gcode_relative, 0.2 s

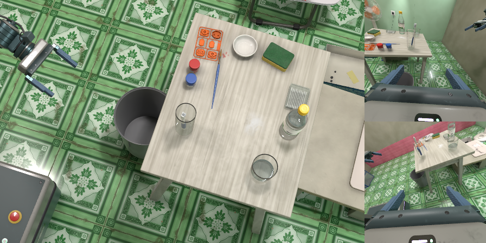R 701 -61 733, -6 83 -55, 97 -9 -24, 110. L 288 440 699, 89 -24 -38, -23 -97 9, 110. Camera 782 -108 2194, -7 33 -94, 95 30 4

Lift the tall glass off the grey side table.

T1 G91 G1 X0.1 Y1.1 Z-18.6
T2 G91 G1 X0.0 Y-0.2 Z-18.6
